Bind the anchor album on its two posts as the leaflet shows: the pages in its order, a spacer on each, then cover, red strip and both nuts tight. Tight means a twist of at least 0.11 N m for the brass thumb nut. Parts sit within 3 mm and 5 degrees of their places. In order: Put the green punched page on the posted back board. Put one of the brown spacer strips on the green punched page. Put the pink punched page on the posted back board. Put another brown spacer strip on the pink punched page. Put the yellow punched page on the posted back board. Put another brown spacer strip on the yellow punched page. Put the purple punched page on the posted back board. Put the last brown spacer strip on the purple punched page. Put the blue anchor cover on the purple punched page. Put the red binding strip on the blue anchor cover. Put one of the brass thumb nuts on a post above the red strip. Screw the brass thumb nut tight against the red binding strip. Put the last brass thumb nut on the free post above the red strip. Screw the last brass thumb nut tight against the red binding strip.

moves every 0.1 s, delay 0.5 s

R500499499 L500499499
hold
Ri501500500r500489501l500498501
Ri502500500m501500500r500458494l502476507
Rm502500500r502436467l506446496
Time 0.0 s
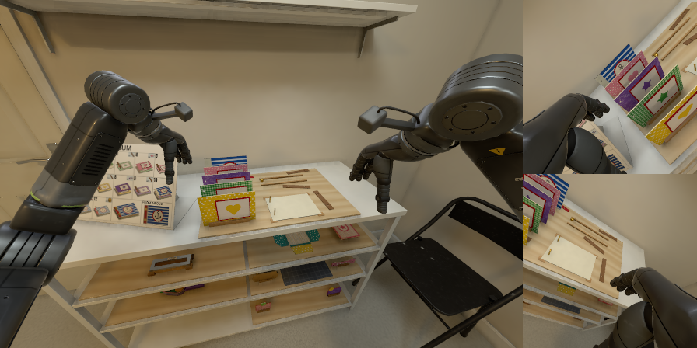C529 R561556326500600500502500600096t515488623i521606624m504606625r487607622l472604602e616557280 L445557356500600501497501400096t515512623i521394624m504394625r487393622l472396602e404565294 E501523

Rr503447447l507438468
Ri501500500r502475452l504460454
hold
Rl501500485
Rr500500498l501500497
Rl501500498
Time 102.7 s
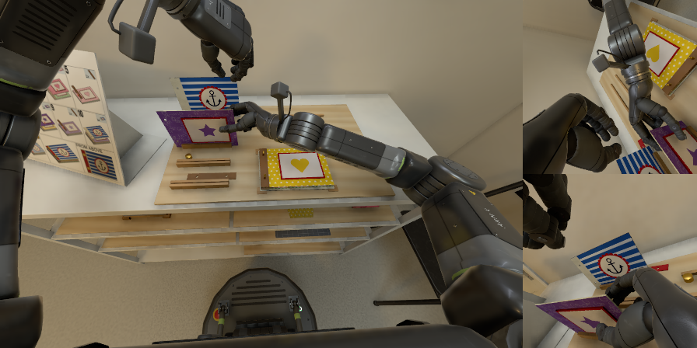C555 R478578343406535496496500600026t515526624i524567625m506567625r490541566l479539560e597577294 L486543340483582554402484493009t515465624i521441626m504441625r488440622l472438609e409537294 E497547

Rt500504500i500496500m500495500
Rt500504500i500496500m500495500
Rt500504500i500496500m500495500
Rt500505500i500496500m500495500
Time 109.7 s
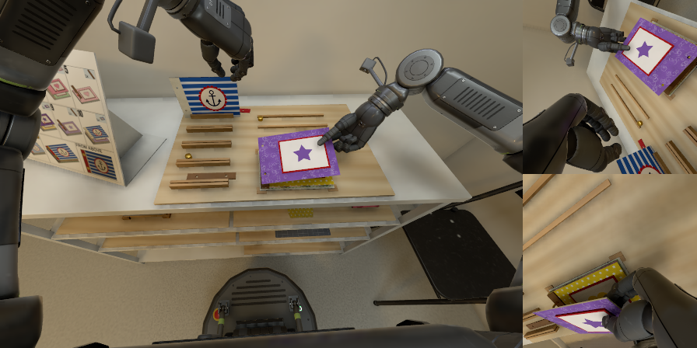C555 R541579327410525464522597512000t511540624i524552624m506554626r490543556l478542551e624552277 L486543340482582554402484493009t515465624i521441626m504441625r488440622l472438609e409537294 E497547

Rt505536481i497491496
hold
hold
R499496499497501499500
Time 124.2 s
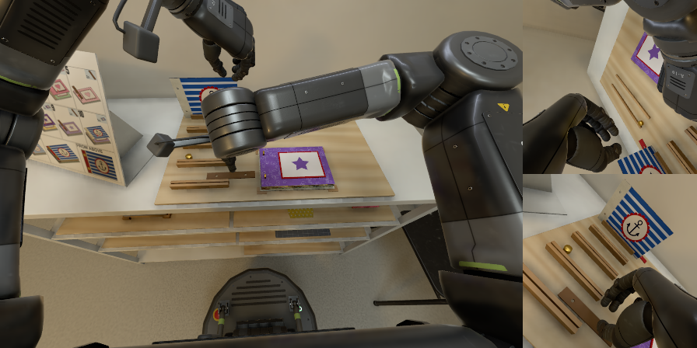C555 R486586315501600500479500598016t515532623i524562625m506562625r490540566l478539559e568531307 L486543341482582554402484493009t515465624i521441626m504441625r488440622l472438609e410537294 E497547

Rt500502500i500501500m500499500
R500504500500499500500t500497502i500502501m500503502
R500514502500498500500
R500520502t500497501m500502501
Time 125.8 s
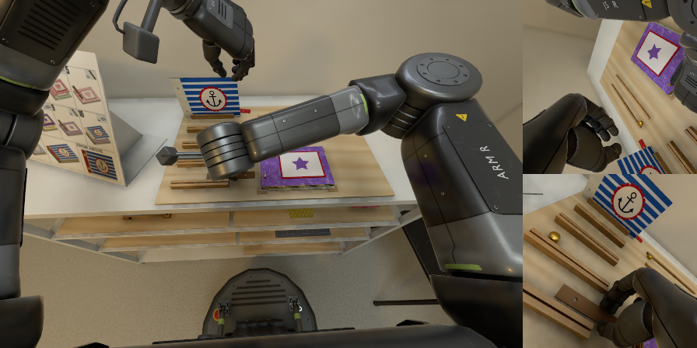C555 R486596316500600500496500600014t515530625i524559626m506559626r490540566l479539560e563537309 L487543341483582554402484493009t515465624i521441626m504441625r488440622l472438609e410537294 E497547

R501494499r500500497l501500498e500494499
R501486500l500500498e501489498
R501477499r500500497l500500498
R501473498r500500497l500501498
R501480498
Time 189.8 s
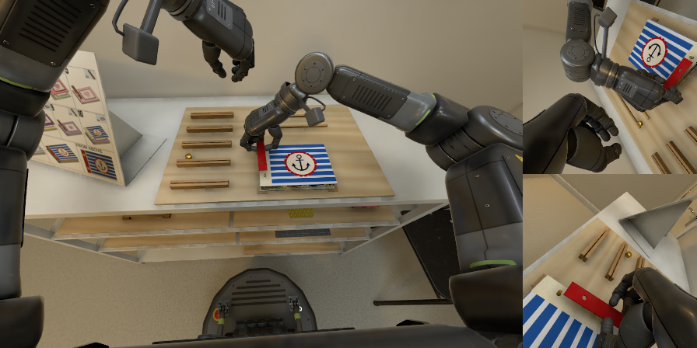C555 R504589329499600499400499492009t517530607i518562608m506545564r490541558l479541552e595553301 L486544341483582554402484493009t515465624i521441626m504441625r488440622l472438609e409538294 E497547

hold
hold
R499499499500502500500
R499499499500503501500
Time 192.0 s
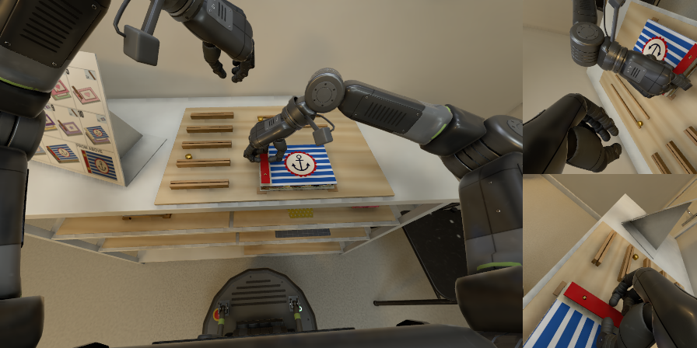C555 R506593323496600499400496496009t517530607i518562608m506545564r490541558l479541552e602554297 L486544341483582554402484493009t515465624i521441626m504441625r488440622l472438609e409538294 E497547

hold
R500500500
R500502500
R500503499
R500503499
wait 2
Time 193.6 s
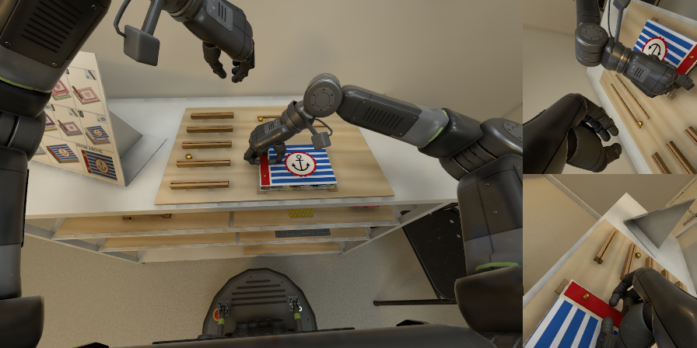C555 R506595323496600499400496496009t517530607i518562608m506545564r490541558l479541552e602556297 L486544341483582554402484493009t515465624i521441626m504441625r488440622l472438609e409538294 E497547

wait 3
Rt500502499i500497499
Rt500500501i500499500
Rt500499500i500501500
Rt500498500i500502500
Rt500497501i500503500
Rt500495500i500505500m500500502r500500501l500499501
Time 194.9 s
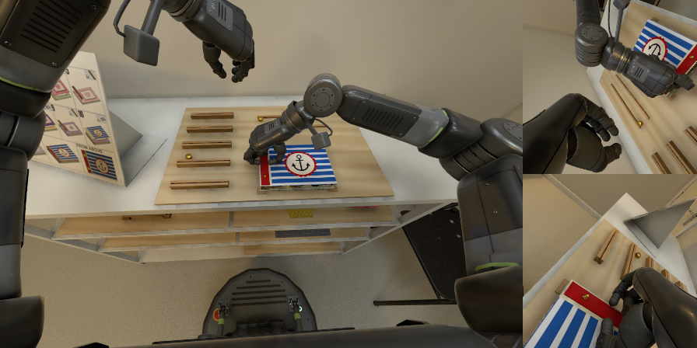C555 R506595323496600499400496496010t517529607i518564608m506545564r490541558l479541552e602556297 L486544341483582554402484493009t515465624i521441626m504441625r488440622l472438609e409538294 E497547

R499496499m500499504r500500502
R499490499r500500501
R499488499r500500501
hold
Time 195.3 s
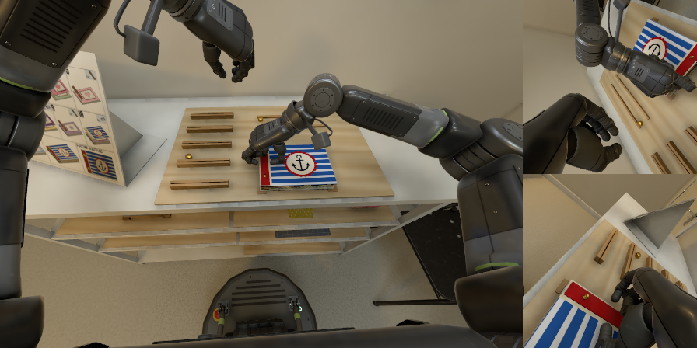C555 R506595323496600499400496496020t516522607i517570608m506544569r490540562l478540556e602556297 L486544341483582554402484493009t515465624i521441626m504441625r488440622l472438609e409538294 E497547

hold
hold
L489483497
R499496499t500502500i500498500 L477467495
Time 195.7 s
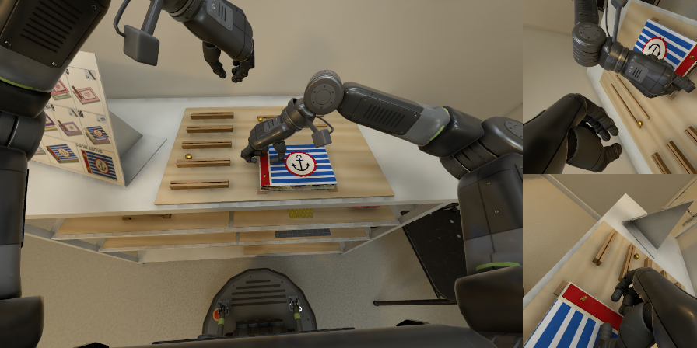C555 R505592323496600499400496496019t517523606i517571608m506543574r490540565l479539559e601554297 L486544341483582554402484493009t515465624i521441626m504441625r488440622l472438609e409538294 E497547

R496483500i500497499 L471457493
R491469502i500498500 L471458491
R476462505500500499500i500499500 L473458490
R460463508t500503499i500497499m500500497r500500498l500500498e460475520 L473458491
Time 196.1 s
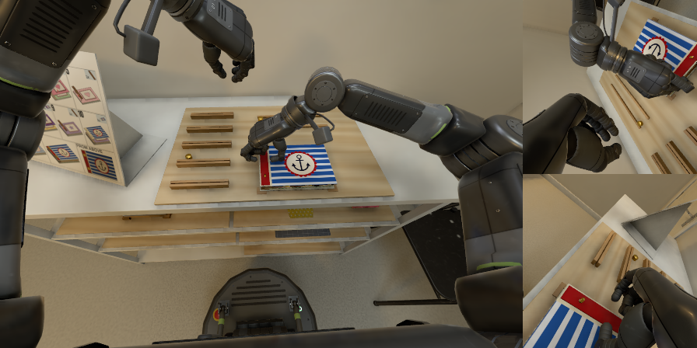C555 R505592323496600499400496496019t517523606i517571608m506543574r490540566l479539559e601554297 L486544341482582554402484493009t515465624i521441626m504441625r488440622l472438609e409538294 E497547

R448467509t500499500i500499500m500501500r500501500l500500501 L473458493e496477489
R445473509501500499500t500500501i500501500m500500501r500500501 L475460494
R442483508502500499500t500499501i500502501 L481468494
R439494508502500499500m500500501 L488479496
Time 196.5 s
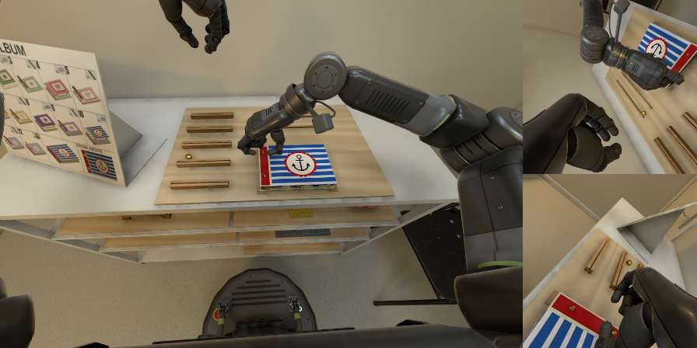C555 R503584324496600499400496496016t517525606i517569607m506543574r490540566l479539559e600552298 L475527338483582554402484493009t515465624i521441626m504441625r488440622l472438609e406531291 E497547

R439507510501500499500 L494489498
R442517511501500499500 L499495499
R452532508e451512500
R464541505e465513499
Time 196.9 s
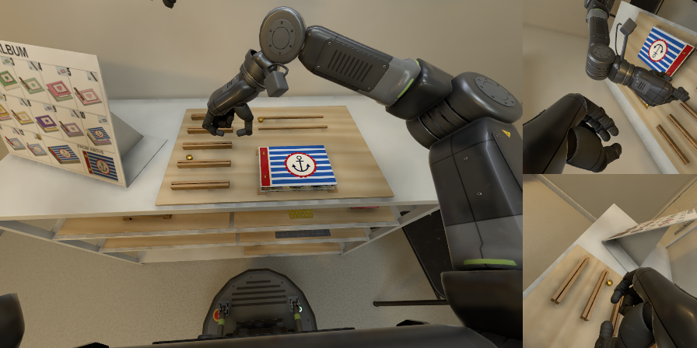C555 R482572328498600499400498496016t517525607i517568607m506543574r490540566l479539560e581542306 L465512336483582554402484493009t515465624i521441626m504441625r488440622l472438609e404523287 E497547

R481545502e482513500
R494538501e495513500
R501523499
R502509499501500500500
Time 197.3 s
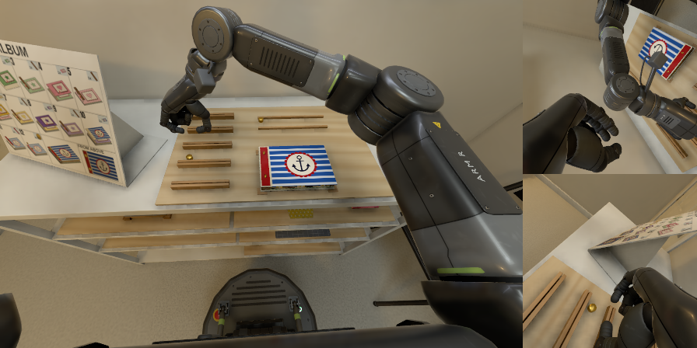C555 R456578332500600499400500495016t517525607i517569608m506544574r490540566l479539560e551542309 L462508335483582554402484493009t515465624i521441626m504441625r488440622l472438609e405520286 E497547

R501500499
hold
hold
hold
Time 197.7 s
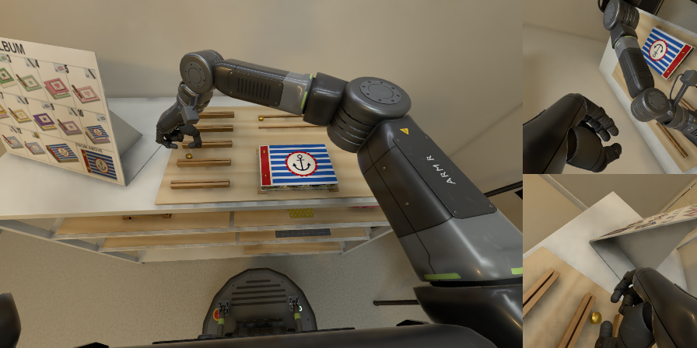C555 R451592333500600500400500496016t517525607i517569608m506544574r490540566l479539560e546545308 L463507335483582554402484493009t515465624i521441626m504441625r488440622l472438609e405519286 E497547

L502499499
R502499499 L503499499
hold
R502499500
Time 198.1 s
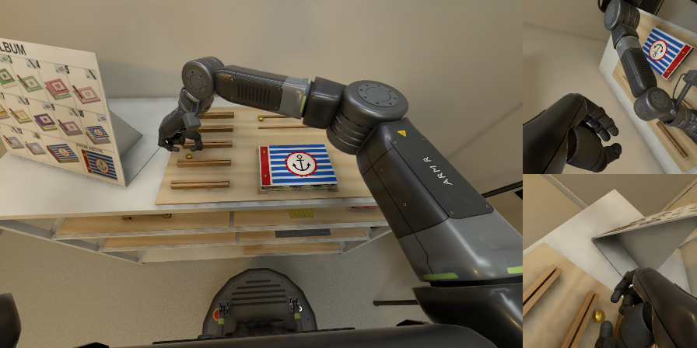C555 R451593333500600500400500495016t517525607i517569608m506544574r490540566l479539560e546547309 L462507335483582554402484493009t515465624i521441626m504441625r488440622l472438609e405519286 E497547

hold
hold
hold
R501508499
R501517500
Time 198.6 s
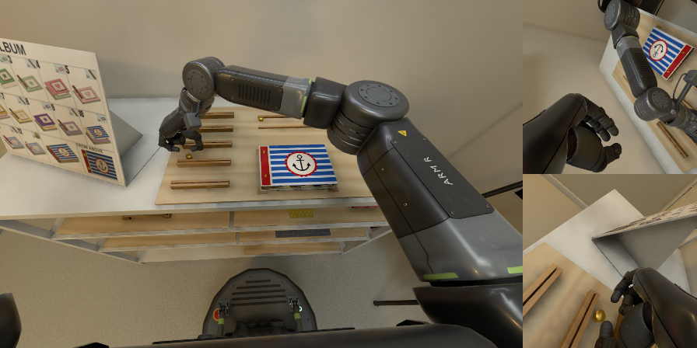C555 R451593333500600500400500495016t517525607i517569608m506544574r490540566l479539560e547547309 L463507335483582554402484493009t515465624i521441626m504441625r488440622l472438609e405519286 E497547

R501520500
R501515500
R501508499
hold
hold
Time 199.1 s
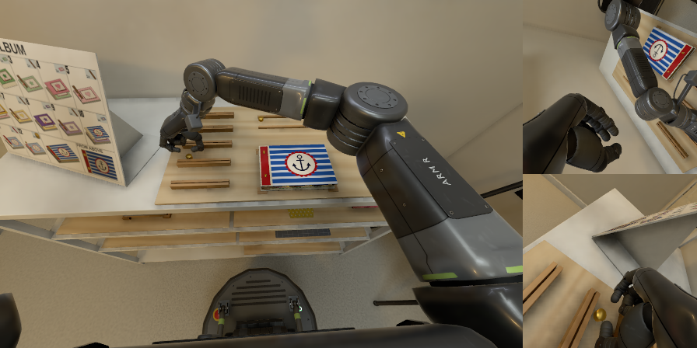C555 R451595333500600501400500496016t517525607i517569608m506544574r490540566l479539560e547547309 L463507335483582554402484493009t515465624i521441626m504441625r488440622l472438609e405519286 E497547

Rt500503499i500497500
Rt500505499i500495500
Rt500505500
Ri500495500
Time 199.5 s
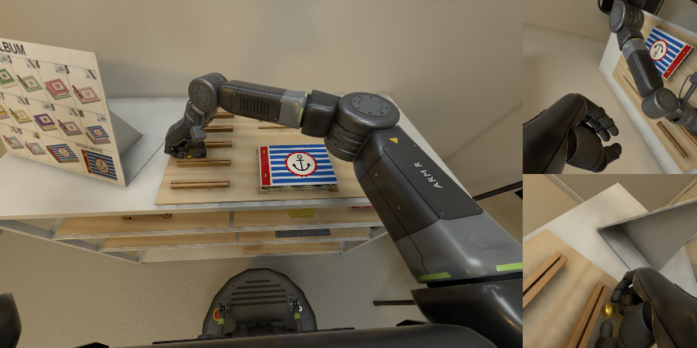C555 R451601334500600500400500496016t517525607i517569607m506544574r490540566l479539560e547551309 L463507335483582554402484493009t515465624i521441626m504441625r488440622l472438609e405519286 E497547

Ri500495500
Rt500501500
Rt500502500i500495501
Rt501500500i500499500
Rt501502499i501498499m500500499r500500499l500500499
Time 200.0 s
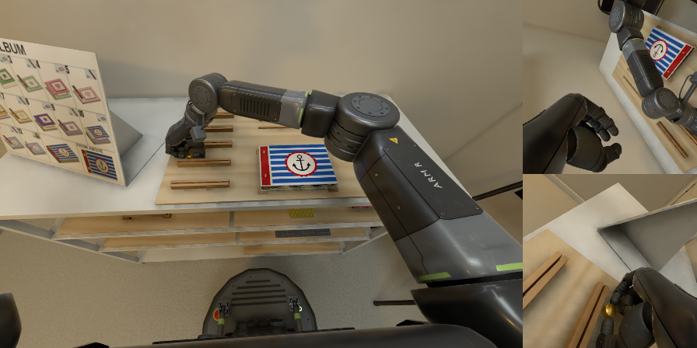C555 R451601334500600500400500496009t517530606i518564607m506544574r490540566l479539560e547551309 L463507335483582554402484493009t515465624i521441626m504441625r488440622l472438609e405519286 E497547

Rt501505497i501495497m500500497r500500497l500500497
Rt500507496i501493496l501500497
Ri501494497m500500497r500500497
Rt500506498i501493498m500500497r500500497l501501498
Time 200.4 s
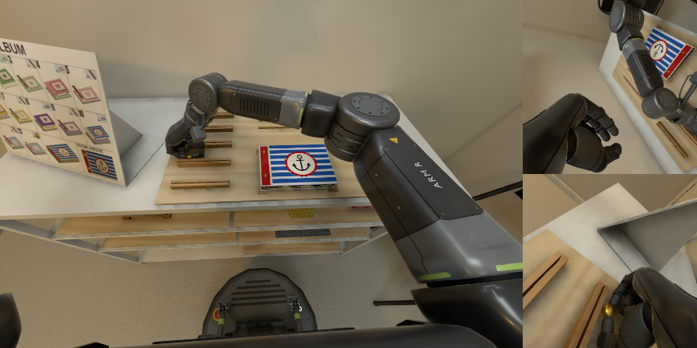C555 R451601334500600500400500496006t517531607i518560608m506544574r490540566l479539560e547551309 L463507335483582554402484493009t515465624i521441626m504441625r488440622l472438609e405519286 E497547

Rt501503499i501495498m500500497l500500498
Rt501502500i501496499m500500497r500500497l500500498
Rm500500497r500500497l500500498
R501494499t500502499m500500497l500501498 L500506498498497498500t500505500i500496500m500496500r500496500l500496500
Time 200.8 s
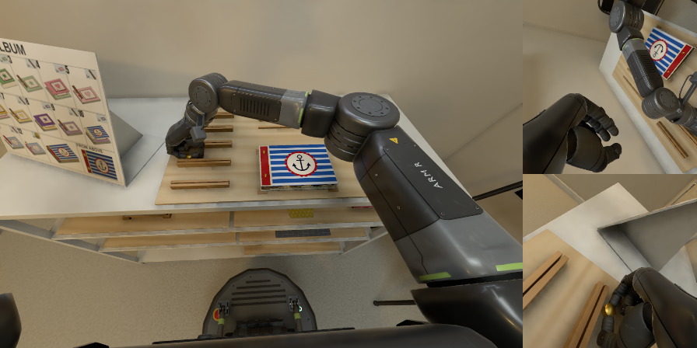C555 R451601334500600500400500495005t518532606i518560607m506544572r490540564l479539557e547551309 L463507335483582554402484493009t515465624i521441626m504441625r488440622l472438609e405519286 E497547

R500486499m500501498r500501498l500501498 L498519496495491495500
R506475499500496501500 L495534494490484492500t500505500i500495500m500495500r500495500l500495500
R517467499500488500500 L493545492487478489500t500508500i500492500m500492500r500492500l500492500e475529492
R532469499500477500500i500496498r500502499e514492502 L492552492485475487500t500504500i500496500m500495500r500496500l500496500e473531488
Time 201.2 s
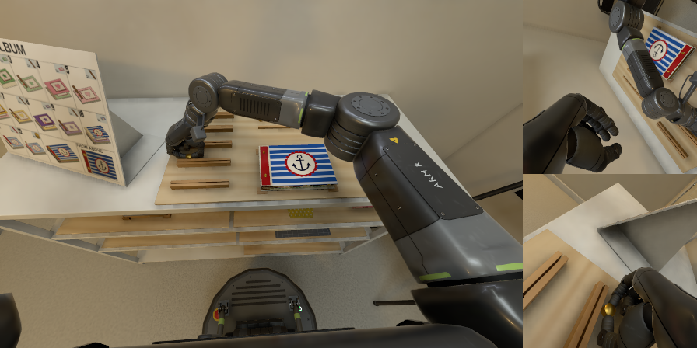C555 R451601334500600500400500496005t518532606i518560608m506544568r490540561l479540555e547551309 L463507335483582554402484493009t515465624i521441626m504441625r488440622l472438609e405519286 E497547

R545477498500467500500e516498502 L492556491484474486500t500508500i500492500m500492500r500492500l500492500
R554487498500461500500t500504498i501495497m500500499e516504501 L491557492484475486500t500503500i500497500m500497500r500498500l500498500
R558493498499459500500i501494497m500500498r500501499l500501499e513505501 L490558492485476486500t500508500i500492500m500493500r500493500l500493500
R559496498499458499500t500505497i501493496 L490558492487478488500t500503500i500497500m500497500r500497500l500497500
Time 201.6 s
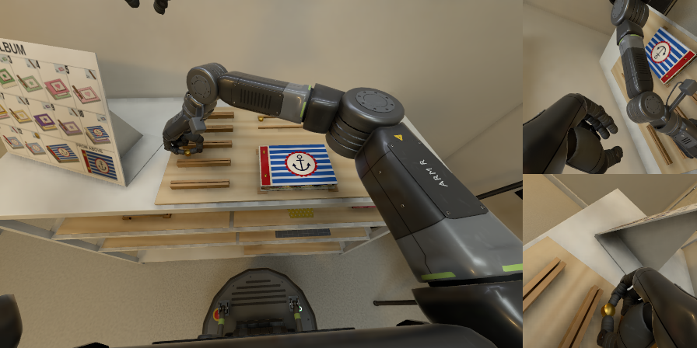C555 R452594334500600500400500492005t518532607i519560608m506545565r490541558l478541553e547549309 L461517333482588543403491479019t515470624i521436626m504436625r488435622l472434609e402524285 E497547

R558498497499458499500t500506497r499501498l500501499 L491558492489482490500t500508500i500493500m500493500r500492500l500492500
R558500498499458499500t500507497i501492496m500500499l500500499 L492558493492487493500t500503500i500498500m500497500r500497500l500497500
R558503499499458499500e510491499 L492560493495493496500t500508500i500493500m500493500r500492500l500492500
R550506499500465499500i502492496e511483500 L493559493498497499500t500511500i500489500m500489500r500489500l500490499
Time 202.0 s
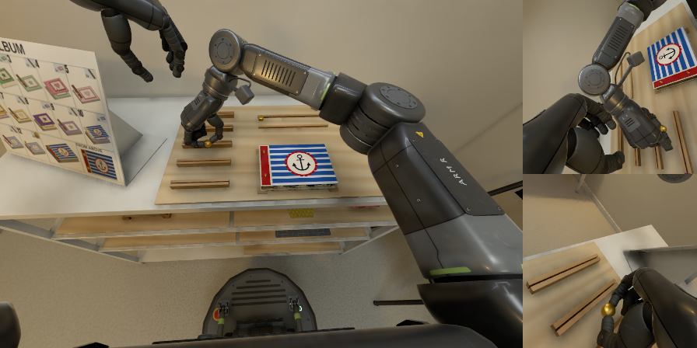C555 R470586333499600501415500448005t518532606i518560608m506545565r490542558l478541553e554548309 L458541329489598517416500446033t515477624i521429626m504429625r487428622l472427609e390538280 E497547

R534509499500476499500e509488499 L493557493t500512500i500488500m500489500r500489500l501490499
R520510498499487499500e503498500 L494549494
R508506499499494499500 L497537497
Rt501504498i500494497 L500524499l500499500
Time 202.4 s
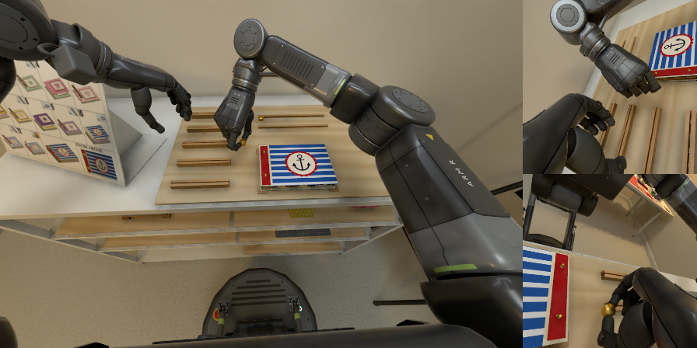C555 R492586333499600501458500409005t517533606i518560608m506545563r490543556l478542551e559549309 L454565326500600502430501428046t515484624i521423626m504422625r487422622l472420609e381551270 E497547

Rt501502499i500496498 L502517499
Rm500500501r500500501l501500501 L501513499
Rr500499501 L501512500
Rm500500502r500499502 L500509500
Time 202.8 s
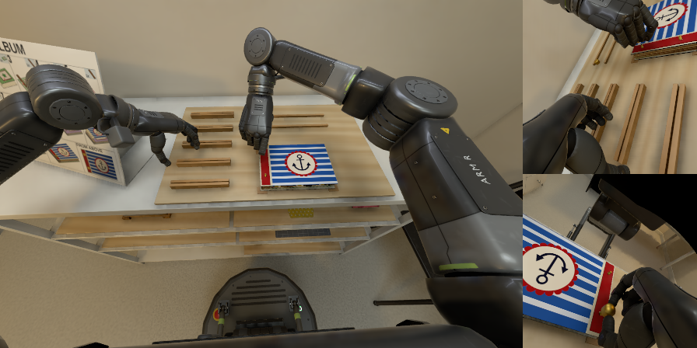C555 R504590332499600500487500401005t517533606i519560608m506545563r489543556l478542551e564545309 L451588324501600501431501427069t515495624i521411626m504411625r487411622l473409609e376560261 E497547

L501504500
L500504499
Lt501499500
Lm500498500
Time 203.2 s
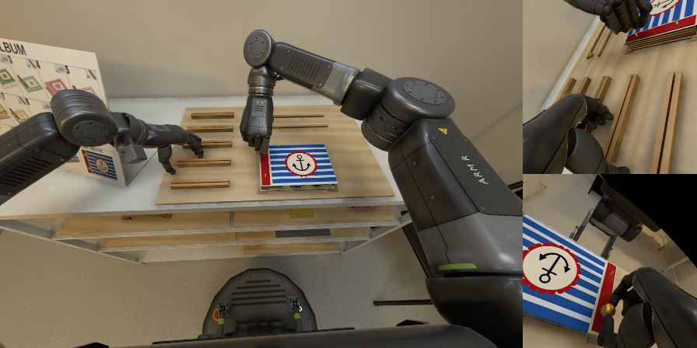C555 R504590332500600500488500401005t518532606i518560608m506545563r490543556l478542551e563546309 L451595324500600501431501427070t515496624i521411626m504411625r487411622l473408608e375563259 E497547

Lm500498501
hold
hold
R499499499
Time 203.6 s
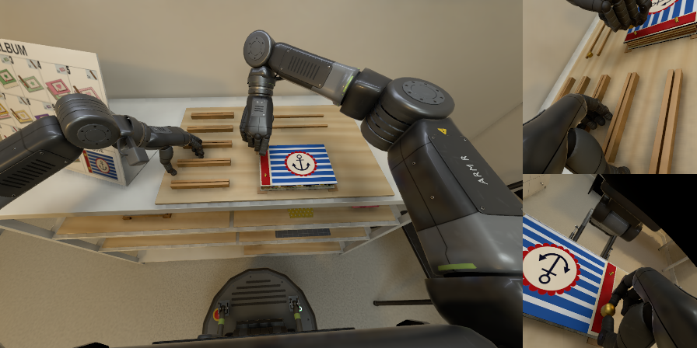C555 R504590333500600500488500401005t518532606i518560608m506545565r490542558l478542552e563546310 L451596325501600501431502427070t515496624i521411626m504411625r487411622l473408608e375564259 E497547

R498499498 Li499499499
R498500498 Lt501498501
R499501498
R500502499 Li501500500
Lm499498501
hold
R501499499
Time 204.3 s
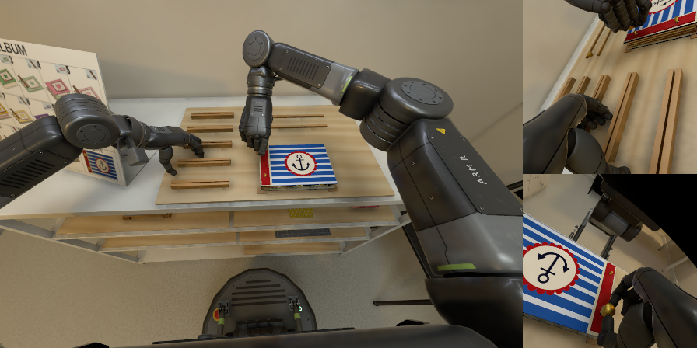C555 R503590333500600500488500401005t518532606i518560608m506545565r490542558l478542552e562546310 L451596325501600502431502427070t515496624i521411626m504411625r487411622l473408608e375564259 E497547

hold
Lm499497501
hold
Lt501498500
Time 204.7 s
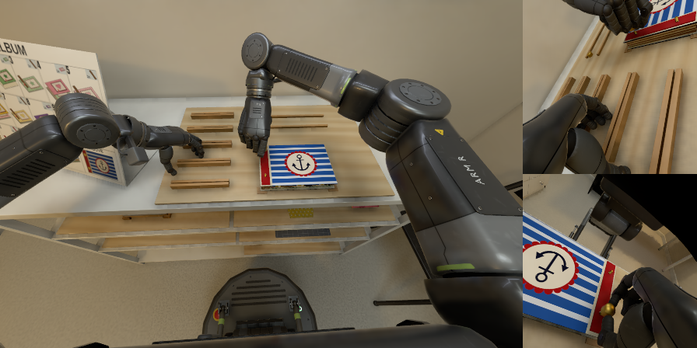C555 R503591332500600500488500401005t518532606i518560608m506545565r490542558l478542552e562546310 L451596325501600501431501427070t515496625i521410625m504411625r487411622l473408608e375564259 E497547

hold
R501501500
R501502500
R501504499 Lt501498500
R501504499
R501504499
R501504499
hold
Lm499496500
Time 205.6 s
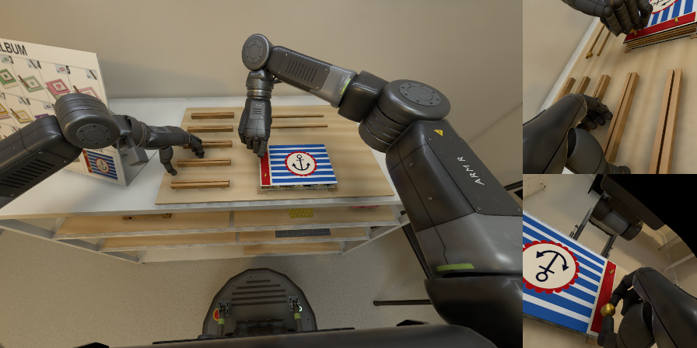C555 R503592332500600500488500401005t518532606i518560608m506545565r490542558l478542552e562547310 L451596325501600502431502427070t515496625i521410625m504411625r487411622l473408608e375564259 E497547

Ri501495497
Rt500503499i501494497m500500499r500501499 Lt501498499
Rt500504498i501493496l500500499
Rt500505498m500500498r500501498 L501504499
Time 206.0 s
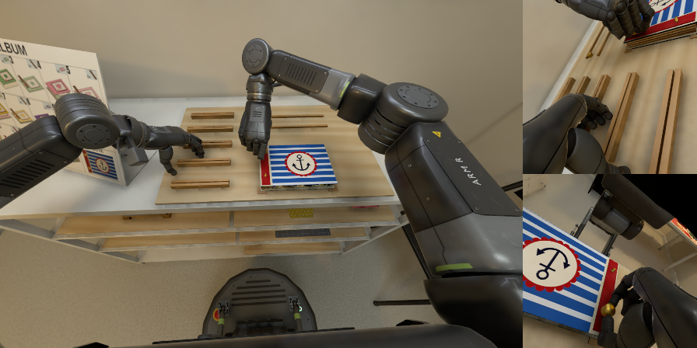C555 R503594332500600500488500401005t518532607i518560608m506545565r490542558l478542552e562548310 L451596325501600502431502427070t515496624i521410625m504411625r487411622l473408608e375564259 E497547

Rt500503499i501495498 Lt500497500m500498501
R501499500500505500500t501502499i501496498m500500499r500499500 Lt500498501
R501499500500512500500m500500501l501500501 Lm500498502
R501499500500523501500e522500498
R502500501501534501500m500500502r500500501 Lm500498502
R502499502501543500500i501495498m500500501
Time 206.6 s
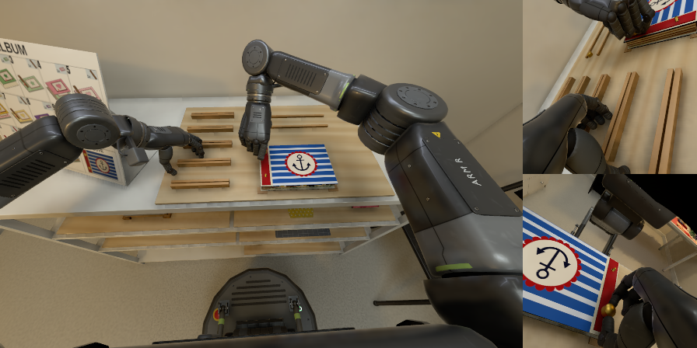C555 R503594332500600500488500401005t517532607i518559607m506545564r490543556l478542551e563548310 L451596325501600501431502427071t515496624i521410625m504410625r487411622l473408608e375564259 E497547

R503499502500548500500t501504498i501494497m500500499r500501500e546501490
R503499502500551501500r500501499l500500499
R504499501500552501500t501505497i501493496e547493484
R504499501500552501500t501506497i501492496e545487481 Lt500497500m500497500
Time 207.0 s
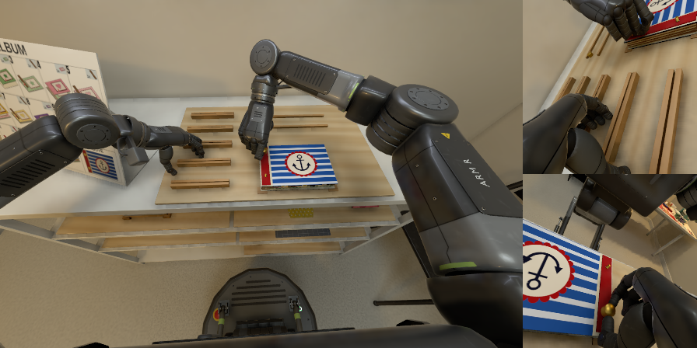C555 R503594333500600500459500409005t517532607i519559607m506545564r490542557l479542552e570548309 L451596325501600502431502427071t515496624i521410625m504411625r487411622l473408608e375564259 E497547

R504499500500552501500r500500499e537482482
R503499500500549501500e528473483
R503499499501544501500
R503499499501540501500 L501504499499500500500
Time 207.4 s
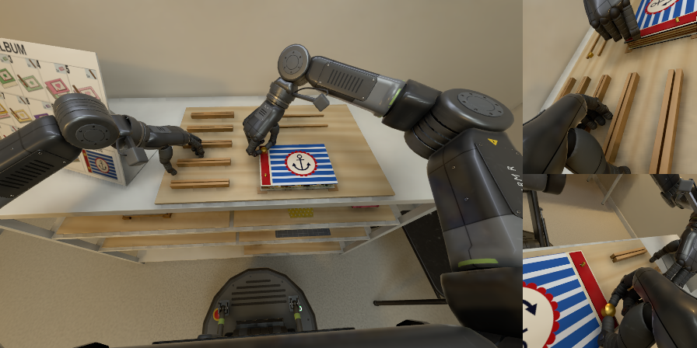C555 R504594334501600500415501448005t517532607i519559607m506545564r490543557l478542552e584548306 L451596325501600502431502427071t515496624i521410625m504411626r487411622l473408608e375564259 E497547

R503499498500538501500 Lt500497501
R503500498500538500500e498486498 Lm500498501
R502500498500538500500
R502500498500540500500
